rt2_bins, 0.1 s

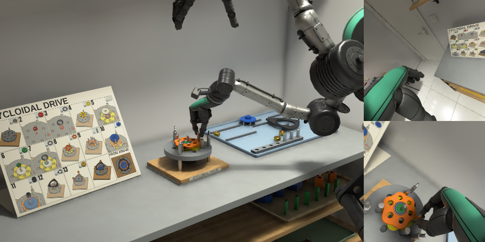R 522 -346 916, 1 -1 -100, 58 -82 1, 1, tips 16 35 125, 16 57 125, 7 45 63, -10 42 56, -22 42 51. L 540 188 1366, 0 1 -100, -100 0 0, 96, tips 15 12 123, 21 -106 124, 4 -106 125, -13 -107 122, -28 -104 102. Base. Camera 624 1385 1572, -3 -94 -34, -100 3 0

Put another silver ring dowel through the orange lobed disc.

0 128 128 127 128 128 128 255 128 128 128 128 128 128 128 128 128 128 128 128 128 128 128 128 128 128 128 128 128 0 128 128 128 128 128 128 128 128 128 128 128 128 128 128 128 128 128 128
